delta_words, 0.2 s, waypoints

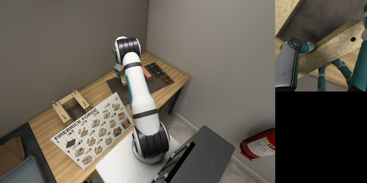R -135 779 772, 0 100 0, -94 0 -34, 47, tips 0 -31 145, 110 -36 130, 17 26 146, -17 26 146, -111 -36 131. Base. Camera 900, 0 80 61, 100 0 0

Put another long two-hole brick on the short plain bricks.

R left 46 up 16 near 28 cw 8 close 14t500531481i501500499m486477486r514474485l500500500 B500500500
